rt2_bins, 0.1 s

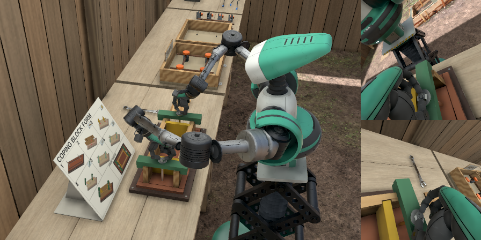R 437 -172 133, 0 1 -100, 70 -71 -1, 6, tips 18 31 107, 20 59 109, 6 45 63, -10 42 56, -22 42 51. L 437 173 133, 0 0 -100, 97 24 0, 6, tips 16 -31 106, 18 -59 108, 6 -45 62, -10 -43 56, -22 -42 51. Base. Camera 155 1352 1148, 15 -81 -56, -98 -20 3

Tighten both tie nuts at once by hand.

0 128 127 129 127 129 113 255 128 128 128 128 128 128 128 128 128 128 128 128 128 128 128 127 128 128 129 128 114 255 128 128 128 128 128 128 128 128 128 128 128 128 128 128 128 128 128 128
